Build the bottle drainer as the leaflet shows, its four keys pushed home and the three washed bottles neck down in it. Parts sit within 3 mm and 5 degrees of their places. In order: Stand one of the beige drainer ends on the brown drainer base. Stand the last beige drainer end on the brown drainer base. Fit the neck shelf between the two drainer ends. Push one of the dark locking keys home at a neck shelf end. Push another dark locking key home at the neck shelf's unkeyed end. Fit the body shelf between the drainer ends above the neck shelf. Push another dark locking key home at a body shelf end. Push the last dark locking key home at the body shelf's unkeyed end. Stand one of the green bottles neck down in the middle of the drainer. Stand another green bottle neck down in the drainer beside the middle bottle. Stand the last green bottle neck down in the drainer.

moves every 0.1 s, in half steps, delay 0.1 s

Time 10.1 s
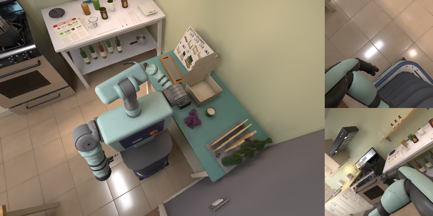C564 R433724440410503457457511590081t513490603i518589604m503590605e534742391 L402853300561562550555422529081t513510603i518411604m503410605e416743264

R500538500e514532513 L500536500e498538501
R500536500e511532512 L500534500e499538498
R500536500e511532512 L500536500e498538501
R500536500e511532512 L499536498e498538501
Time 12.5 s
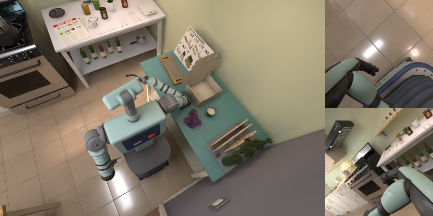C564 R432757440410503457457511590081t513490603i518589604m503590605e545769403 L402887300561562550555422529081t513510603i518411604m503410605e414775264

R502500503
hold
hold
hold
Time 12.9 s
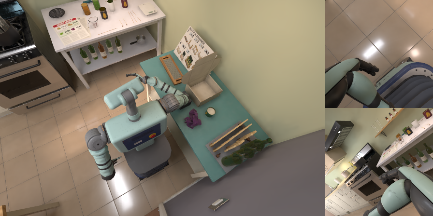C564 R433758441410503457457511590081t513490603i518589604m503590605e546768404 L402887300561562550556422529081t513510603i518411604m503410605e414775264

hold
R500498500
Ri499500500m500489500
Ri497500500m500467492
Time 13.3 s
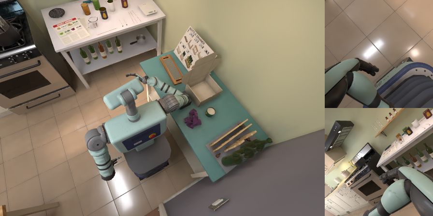C564 R433757441410503457457511590081t513490603i518589604m503589605e545768404 L402887300561562550556422529081t513510603i518411604m503410605e414775264

Ri496500500m501452473
Ri496500500m502459461
Rm502478465
hold
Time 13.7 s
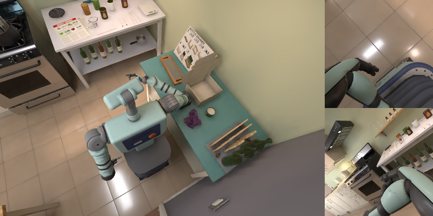C564 R433757441410503457457511590062t513490603i514589604m505540576e545768404 L402887300561562550556422529081t513510603i518411604m503410605e414775264

hold
hold
R488484520t500504501i500495501
R476470543m500500499
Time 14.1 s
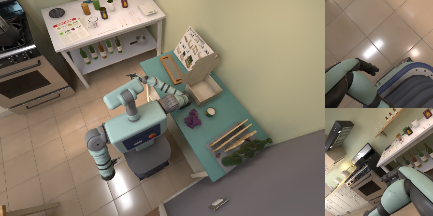C564 R432757441410503457457511590060t513490603i513588604m505537563e544767406 L402887300561562550556422529081t513510603i518411604m503410605e414776264

R465460561t500504501i500495501
R457452575t500507500i500498499
R455448580t500506500i500501499
R455446580t500505500i500502498
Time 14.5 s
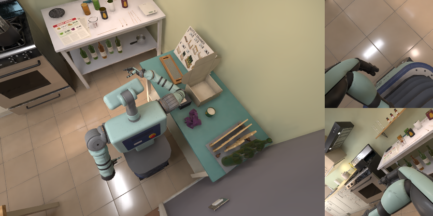C564 R424748456410502456457511590049t513496605i513578607m505537562e533762419 L402887300561562550556422529081t513510603i518411604m503410605e414776264

R455446580t500505500
R455446580t500506500
R457446579i500498499
R457448579t500505500i500494500
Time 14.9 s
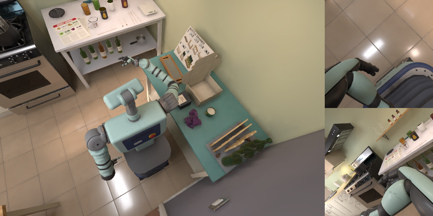C564 R415738472410502456456511589044t513502604i513579605m505537562e521755428 L402887300561562550555422529081t513510603i518411604m503410605e414776264

R458450576t500504500i500493500
R462454567t500504500i500494500
R473464550t500504500i500494500
R482476533i500494500
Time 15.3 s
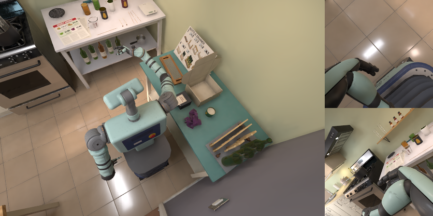C564 R405727490410502456456511589035t513507604i513572605m505537562e502741437 L402887300561562550555422529081t513510603i518411604m503410605e414775264

R491486517t500503500i500494500
Rt500504500i500495500
Rt500504500i500495500
Rt500504500i500495500
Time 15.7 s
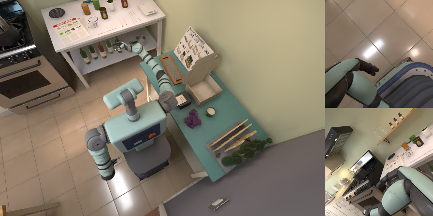C564 R403724493410503457457511590028t513511604i513566605m505537562e500739438 L402887300561562550555422529081t513510603i518411604m503410605e414775264

R502498499t500504500
Rt500504500i500496500
Rt500504500i500496500
Rt500504500i500496500
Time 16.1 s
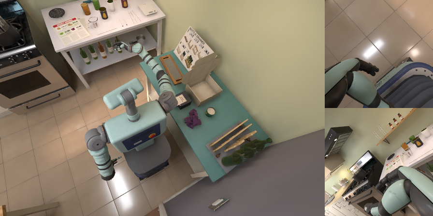C564 R403725494410503457457511590021t513515604i513561605m505537562e500739437 L402887300561562550555422529081t513510603i518411604m503410605e414775264

Rt500504500i500496500
Rt500504500i500496500
Rt500504500i500496500
Rt500504500i500496500
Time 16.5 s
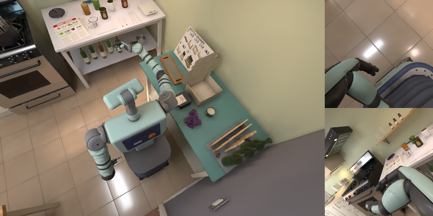C564 R403725494410503457457511590014t513520604i513556605m505537562e500739438 L402887300561562550555422529081t513510603i518411604m503410605e414775264

Rt500504500i500496500
Rt500504500i500496500
Rt500504500i500496500
Rt499504500i500495500
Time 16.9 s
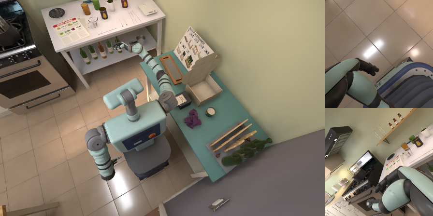C564 R403725494410503457457511590008t513524605i513552605m505537562e500739438 L402887300561562550555422529081t513510603i518411604m503410605e414775264

Rt499505500i500495500
Rt499505500i500495500
Rt500505500i501495500
Rt500505500i500495500
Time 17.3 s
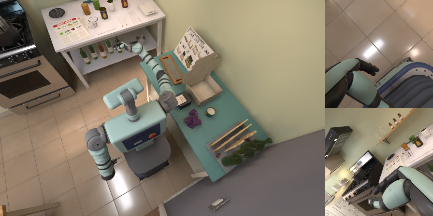C564 R403725494410503457457511590000t512529605i514546606m505537562e500739438 L402887300561562550555422529081t513510603i518411604m503410605e414775264

R503492501501502502500t500505500
R509470509499506510500t500505500i500497499
R517444518496508521500t500502499i500497499
R525424525495512528500t501505498i501495498m500500499
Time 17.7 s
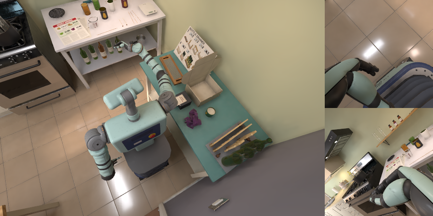C564 R404720495409497460460510591000t512533605i514542605m505537562e500738438 L402887300561562550555422529081t513510603i518411604m503410605e414775264

R533412530494516533500t501505498i501497499m500500498
R540410530491516537500e489504497
R545412532491514537500t500505499i500499500e486504496
R550416532491516537500
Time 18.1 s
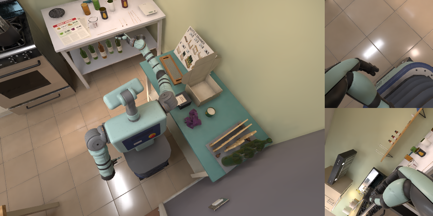C564 R412701503409472470468506594000t513532605i515540605m505537561e499738437 L402887300561562550555422529081t513510603i518411604m503410605e414775264

R554418531489516538500
R560422529489514538500t501506498i501497499m500500499
R566426527491514537500m500500498
R570430527491514537500
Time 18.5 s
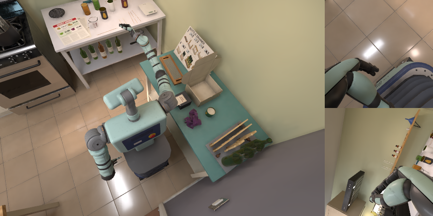C564 R425683511418446483477505597000t512534605i515542605m505537560e498738438 L402887300561562550555422529081t513510603i518411604m503410605e414775264

R575434527489512538500m500500498
R578440525489512538500t500504499
R580446524489512538500
R583452522489512538500
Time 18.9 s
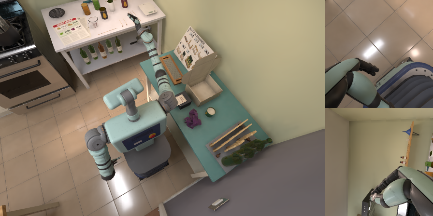C564 R442669518435424496484508598000t512534604i515543605m505537558e497737438 L402887300561562550555422529081t513510603i518411604m503410605e414775264

R587458520488512539500
R590464521488512539500
R591468520489510538500
R592474517489510538500
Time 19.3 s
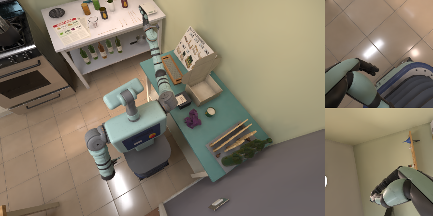C564 R460661523456411506489512599000t512534605i515543605m505537558e498737438 L402887300561562550555422529081t513510603i518411604m503410605e414775264

R593480514489510538500
R593488514489508538500t500503498i500497498
R593494514488508539500
R594498512488508541500
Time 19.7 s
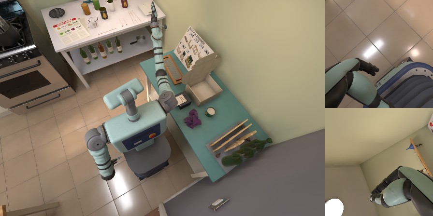C564 R484657529487402518491519598000t512534604i515543605m505537558e499736438 L402887300561562550555422529081t513510603i518411604m503410605e414775264

R594504509490508540500
R591510506489508538500i501497499
R591516506489508538500
R590522505490508540500
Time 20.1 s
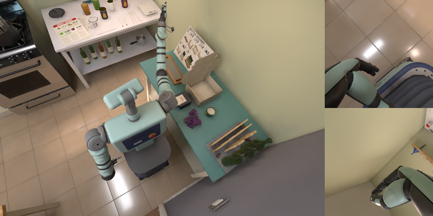C564 R506659532517405526490524597000t512534604i515543605m505537558e499736438 L402887300561562550555422529081t513510603i518411604m503410605e414776264

R586526502488506541500
R585532500488506539500
R584536499489506538500
R580542499490506540500
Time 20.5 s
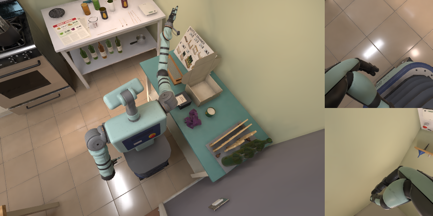C564 R526667533545417532487529595000t512534604i515543605m505537558e501737438 L402887300561562550555422529081t513510603i518411604m503410605e414776264

R574546497490506540500e484496500
R570550495492506539500
R567554492492506539500
R564558492490506540500
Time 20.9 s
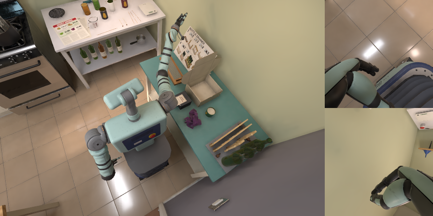C564 R544680533568436535482531593000t512534604i515543605m505537558e499738438 L402887300561562550555422529081t513510603i518411604m503410605e414776264

R560562489490506540500
R555564488492504539500
R552566487492504539500
R547568485490506540500
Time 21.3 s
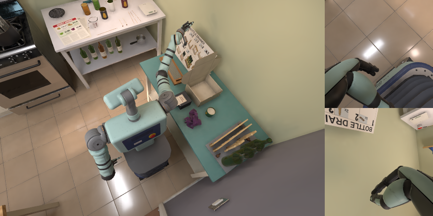C564 R558696532585461536475531592000t512534604i515543605m505537558e499738437 L402887300561562550556422529081t513510603i518411604m503410605e414776264

R541572484490506540500e487492501
R536574482492504539500e487494501
R533576481492504539500
R528576480492506539500
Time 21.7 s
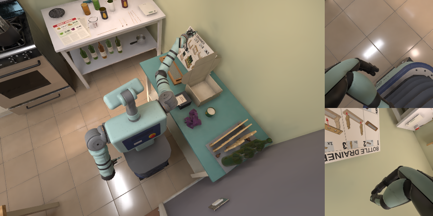C564 R566711529593487535470529591000t512534604i515543605m505537558e497738437 L402887300561562550556422529081t513510603i518411604m503410605e414775264

R522576478493506541500
R517578477493504541500
R511578475492504539500e492492502
R506578474492504539500e490490503
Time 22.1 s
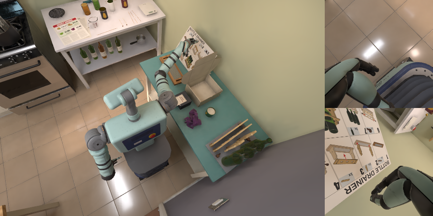C564 R571731525593518532465524590000t512534604i515543605m505537558e496738437 L402887300561562550556422529081t513510603i518411604m503410605e414776264

R501578474493504541500
R499576473493504541500
R493576472492504539500
R488576470492504539500t501503499
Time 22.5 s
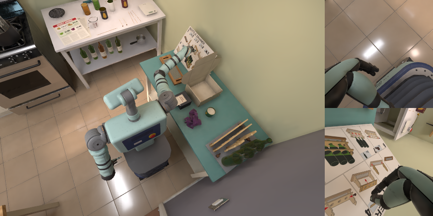C564 R571753518583550527460517590000t512534604i515543605m505537558e494738437 L402887300561562550556422529081t513510603i518411604m503410605e414776264

R484574468493504541500e495490503
R480572468493504541500e495488503
R473570469492504539500e497492502
R470568466492504539500e497494502
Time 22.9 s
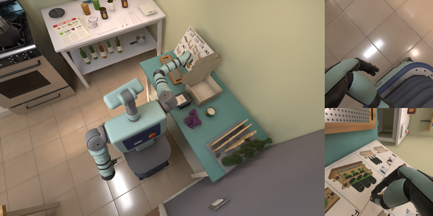C564 R566771512564573522459509591000t513534604i515543605m505537558e493736437 L402887300561562550556422529081t513510603i518411604m503410605e414776264

R467564466493504541500e499494503
R467558466494504538500e501494502
R469550469494504533500e501494502
R474538478496502525500e501496502
